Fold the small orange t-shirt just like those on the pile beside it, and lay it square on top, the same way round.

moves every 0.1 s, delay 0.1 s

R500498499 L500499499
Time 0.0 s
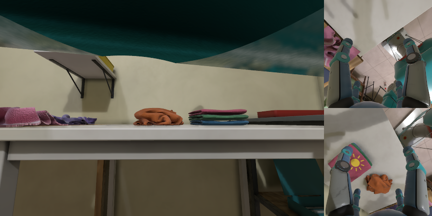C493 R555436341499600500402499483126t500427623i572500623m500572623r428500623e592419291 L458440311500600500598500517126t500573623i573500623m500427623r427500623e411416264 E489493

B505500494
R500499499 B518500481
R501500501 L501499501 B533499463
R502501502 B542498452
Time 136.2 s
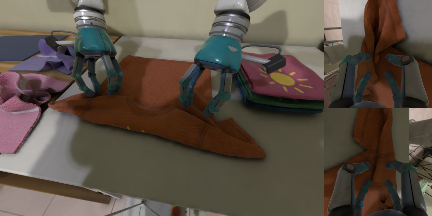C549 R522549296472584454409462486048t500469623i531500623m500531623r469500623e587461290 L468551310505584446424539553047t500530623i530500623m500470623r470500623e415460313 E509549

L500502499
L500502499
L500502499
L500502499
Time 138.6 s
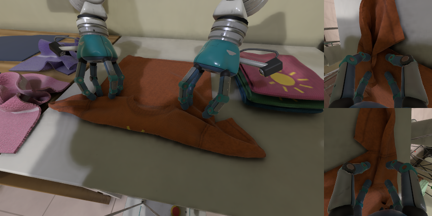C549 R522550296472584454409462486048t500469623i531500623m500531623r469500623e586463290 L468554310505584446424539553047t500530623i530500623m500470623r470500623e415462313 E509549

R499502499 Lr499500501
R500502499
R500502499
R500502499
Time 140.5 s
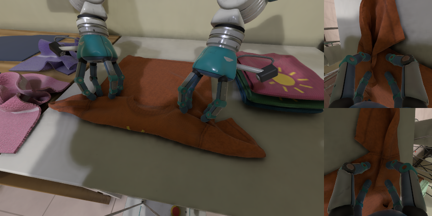C549 R522553296472584454409462486048t500470623i531500623m500531623r470500623e586464290 L468554310505584446424539553048t500531623i530500623m500470623r469500623e415462313 E509549

R499495498 L503495498
R498496497 L504495497t500500501
R498497496 L505497496t500499500r501500500
R497498494 L505498496
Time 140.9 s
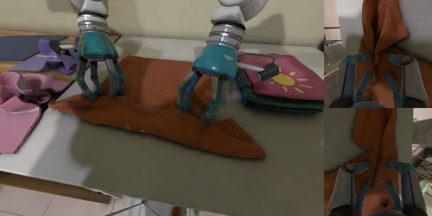C549 R522552295472584454409462486048t500469623i531500623m500531623r470500623e586463290 L469553309505584446424539553048t500531624i530500623m500470623r469500623e416461313 E509549

R497498494 L504498495
R496499494 L504499493
R496499493 L504499491
R496499493 L503499491
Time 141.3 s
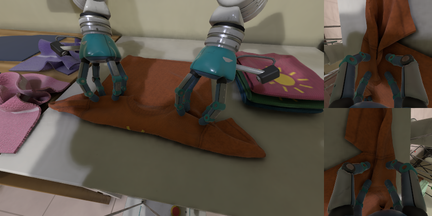C549 R520552293472584454409462486048t500469623i531500623m500531623r470500623e585463290 L471553307505584446424539553047t500530623i530500623m500470623r470500623e417461313 E509549

R496498493 L503499492
R496498493 L502499492
R497499494 L501498493
hold
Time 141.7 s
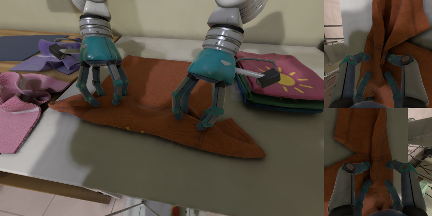C549 R518552290472584454409462486048t500469623i531500623m500531623r470500623e585462290 L472553303505584446424539553047t500530623i530500623m500470623r470500623e417461313 E509549

hold
L500499499
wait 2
Rt500505500i495500500m500495500r505500500 Lt500495500i495500500m500506500r505500500
hold
Ri495500500 Lt500495500i495500500r505500500
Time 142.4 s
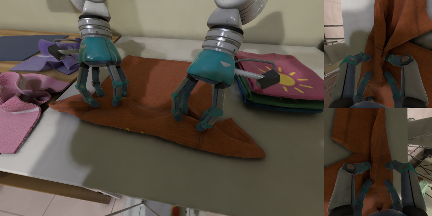C549 R518552290472584454409462486044t500472623i529500623m500529623r471500623e584462290 L472553303505584446424539553043t500528623i528500623m500472623r472500623e417460313 E509549

Rt500505500i495500500m500495500r505500500 Lt500495500i494500500m500506500r505500500
Ri495500500m500495500r505500500 Lt500495500i495500500m500506500r505500500
Rt500504500i495500500r505500500 Lt500495500i494500500m500506500r505500500
Rt500505500i495500500m500495500r505500500 Lt500495500i494500500m500506500r505500500
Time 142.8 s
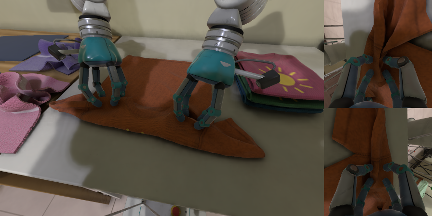C549 R518552290472584454409462486033t500477623i523500623m500523623r477500623e584462290 L472553303505584446424539553030t500522623i522500623m500479624r477500623e417460313 E509549

Ri495500500m500495500r505500500 Lt500495500i494500500m500506500r505500500
Rt500505500i495500500m500495500r505500500 Lt500495500i494500500m500506500r505500500
Rt500505500i495500500m500495500r505500500 Lt500495500i494500500m500506500r505500500
Rt500505500i495500500m500495500r505500500 Lt500495500i494500500m500506500r505500500
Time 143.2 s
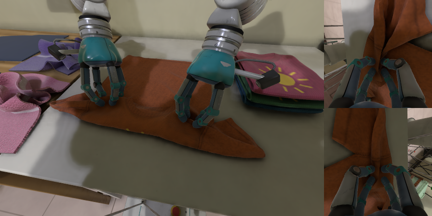C549 R518552290472584454409462486022t500483623i518500623m500518623r482500623e584462290 L472553303505584446424539553017t500516623i516500624m500485624r483500623e417460313 E509549

Rt500505500i495500500m500495500r505500500 Lt500495500i494500499m500507499r506500500
Rt500505500i495500500m500495500r505500500 Lt500495500i494500499m500507499r506500500
Rt500505500i494500500m500495500r505500500 Lt500495500i494500500m500507500r506500500
Rt500505500i494500500m500495500r506500500 Lt500495500i495500500m500506500r506500500
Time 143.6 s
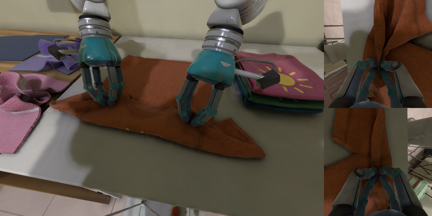C549 R518552290472584454409462486011t500489623i512500624m500513623r488500623e584462290 L472553303505584446424539553006t500511624i510500624m500491624r488500624e417460313 E509549

Rt500505500i494500500m500495500r506500500 Lt500494499i493500499m500508501r507500499
Rt500505500i494500500m500494500r506500500 Lt500492498i490500500m500510499r509500498
Rt500506500i492500501m500494500r507500501 Lt500497498i490500500r511500500
Rt500507499i490500500m500492501r509500501 Lt500492496i490500494m500511495r514500497
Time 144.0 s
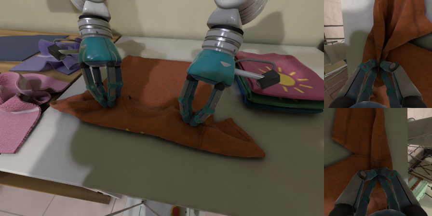C549 R518552290472584454409462486003t500493624i509500625m500509624r492500625e584462290 L472553303505584446424539553004t500510626i509500627m500492628r489500626e417460313 E509549

Rt500508499i490500499m500491500r510500499 Lt500483491i476500484m500527486r524500485
Rt500507496i488500495m500487496r512500495 Lt500476485i466500472m500539474r534500471
Rt500517490i473500486m500475486r527500486 Lt500474482i462500468m500543468r538500466
Rt500525482i461500473m500463474r539500473 Lm500542468r537500467
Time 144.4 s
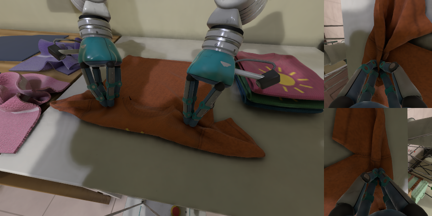C549 R518552290472584454409462486000t500494626i506500628m500507627r493500628e584462290 L472553303505584446424539553000t500508624i508500626m500494628r490500627e417460313 E509549

Rt500528480i458500468m500459469r543500468
Rt500527480i459500468m500460469r542500468
Ri459500468m500460468
Ri459500468
Ri459500468
Ri459500468
Ri459500468
Ri459500468
Ri459500468
Ri459500468
Ri459500468
Ri459500468
Ri459500468
Ri459500468
Ri459500468
Ri459500468 Lr537500468
Ri459500468
Ri459500468
Ri459500468
Ri459500468
Ri459500468
Ri459500468
Ri459500468
Ri459500468
Ri459500468
Ri459500468
Ri459500468
Ri459500468
Ri459500468
Ri459500468
Ri459500468
Ri459500468
Ri459500468
Ri459500468
Ri459500468
Ri459500468
Ri459500468
Ri459500468
Ri459500468
Ri459500468
Ri459500468
Ri459500468
Ri459500468
Ri459500468
Ri459500468
Ri459500468
Ri459500468
Ri459500468
Ri459500468
Ri459500468
Ri459500468
R500498499i459500468 L500498499
R499495497501499500500i459500468 L500495498501501500500
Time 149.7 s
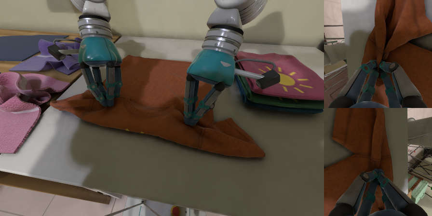C549 R518552290472584454409462486000t500495625i504500627m500506628r495500627e584462290 L472553303505584446424539552000t500508624i507500626m500495627r490500626e417460313 E509549

R499492495502498500500i459500468 L499491496503501500500
R499490494503497499500i459500468 L498489494504501500500
R499490494504497499500i459500468 L498488493503501501500
R498490493504497499500i459500468 L499488492503502500500
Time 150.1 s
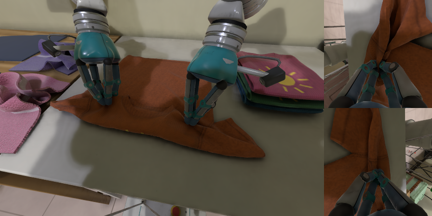C549 R518549289474585455409463483000t500495625i504500627m500506628r495500627e584459290 L472550301505586449425537555000t500508624i507500626m500495627r490500626e416457313 E509549

R498490491504496499500i459500468 L499489491504502500500
R497490490504496499500i459500468 L498490490505502500500
R497491489504496499500i459500468 L498491489505502500500
R497492489504496498500t500502498i498500497m500498496r502500497 L498492488504502501500
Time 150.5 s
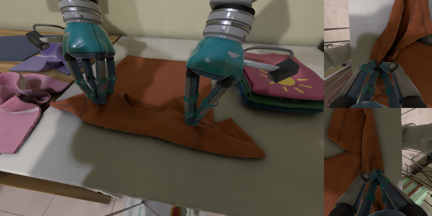C549 R517546285477588459409465476000t500495625i504500627m500506628r495500627e582452290 L471546298503589454426533559000t500508624i507500626m500495627r490500626e415451311 E509549

R497493488504496498500i499500496r502500496 L497493487504502501500
R497493487504496499500t500501498i499500496m500498496r502500496 L497494487504502500500
R497494488504496499500t500504497i495500495m500495496r505500495 L497494486504501500500
R498495488504496499500t500505497i492500495m500492495r508500495 L498495487504501500500
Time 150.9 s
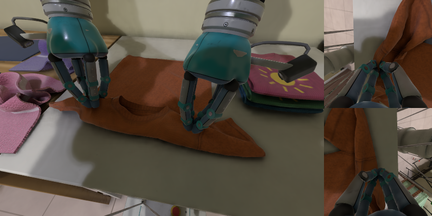C549 R516543280482591463410469468001t500493625i508500626m500508626r492500626e578446289 L470543293502591460428529563000t500508624i507500626m500495627r490500626e415445310 E509549

R498496489503497499500t500506497i491500495m500491495r509500495 L498496488503502500500
R497497490502498499500i491500495r509500495 L498497489503502500500
R498498491502498499500 L498498490
Rt500505497
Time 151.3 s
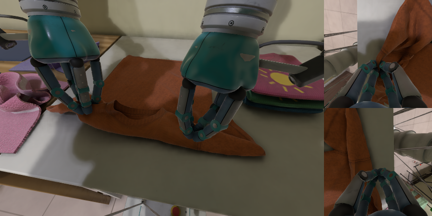C549 R515542276485593467411473462000t500494624i507500625m500507625r493500625e574441288 L469542288501593464429526566000t500508624i507500626m500495627r490500626e416441309 E509549

L500499498501500500500
Ri492500495
Lr537500469
Rr508500495
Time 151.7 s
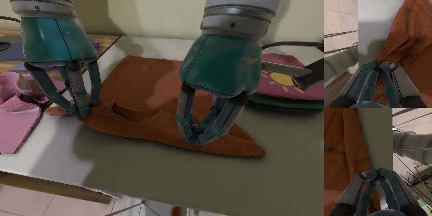C549 R515542275486594468412473461000t500494623i507500625m500507625r493500625e572440288 L468542287501594465429525566000t500508624i507500626m500495627r490500626e416440309 E509549

Ri492500496m500492496
hold
R500498500t500503497i493500496m500494496r507500496 L500499498
R502496504t500493500i504500499m500504499r496500499 L499499495501501500500
R503494508499501501500t500478501i520500500m500520500r481500500 L498499493502501500500
R504494510498502501500t500475500i527500499m500527499r473500499 L498500492503501500500
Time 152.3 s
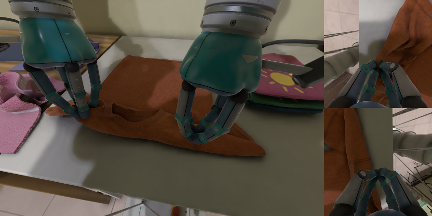C549 R515541276486594468412473461002t500493623i508500624m500507624r492500624e573440288 L468542286501594466430525567000t500508624i507500626m500495627r490500626e417440309 E509549

R504494512497503501500t500478499 L498501490503501500500
R504494513497503501500t500489499r486500499 L498501490503502500500
R505494513497502501500 L497502490504502501500
R505495513497503501500i502500500m500502500r498500500 L497503489504502501500
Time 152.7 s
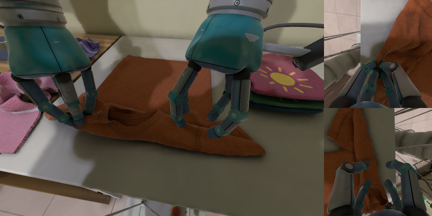C549 R517539281483592465411470466052t500466623i532500624m500532623r468500624e579442288 L467543282500595470431522569000t500508624i507500626m500495627r490500626e419438309 E509549

R505496513497503501500 L497503489504502500500
R505498511497503501500t500501500i499500500 L498504489504501500500
R505499511497504501500r501500500 L497504489503501500500
R505500510496504501500m500499500 L498505490503502500500e504509503
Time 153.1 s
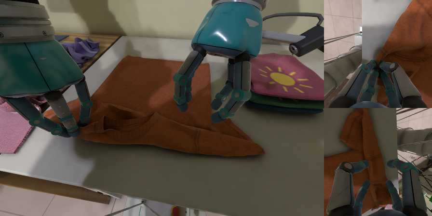C549 R519538287480590461410467471055t500466623i534500624m500534623r466500623e584445288 L466545278499597476433517572000t500508624i507500626m500495627r490500626e424437309 E509549

R504500509496504501500t500501500 L498506491503502500500e500513504
R504501508496504501500 L498507491502501500500e498514505
R504501507497503501500 L498507492502501500500e499516504
R503502506497503501500 L498507493502501500500e497516504
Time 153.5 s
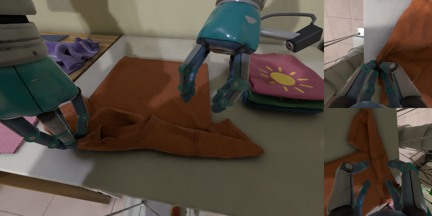C549 R521538291476587457409464479053t500467623i534500624m500533623r467500623e587450288 L465548274499598479434515574000t500508624i507500626m500495627r490500626e425441311 E509549

R503503505497503501500 L498506494502501500500e497516503
R503502504498503501500 L499505495502500500500e496514503
R502502502498502500500 L500504496e496514502
R501500500499501500500 L500502498501500500500
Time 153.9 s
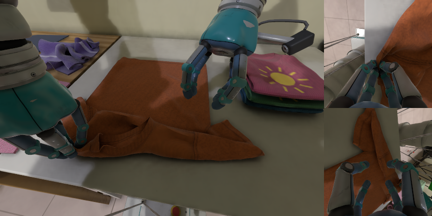C549 R522540294472584454409462485053t500467623i534500624m500533623r467500623e589453288 L464551272499598482435513575000t500508624i507500626m500495627r490500626e423448312 E509549

hold
R500499499
hold
hold
